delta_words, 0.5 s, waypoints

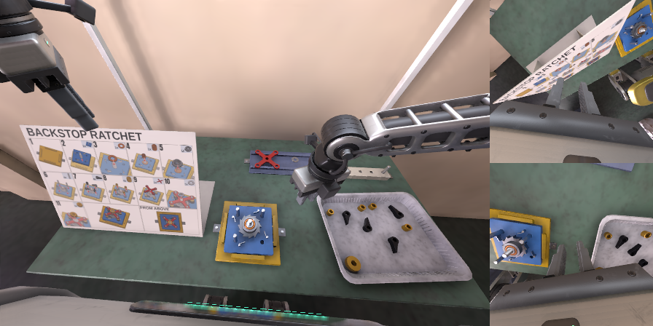R 162 392 208, -1 100 0, 95 1 33, 22. L -282 170 248, 0 100 0, 63 0 -78, 30. Base. Head 4 50. Camera 501, 0 77 64, 100 0 0

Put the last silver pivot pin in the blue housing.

R right 184 away 81 ccw 3 L right 0 B500500500 E499500
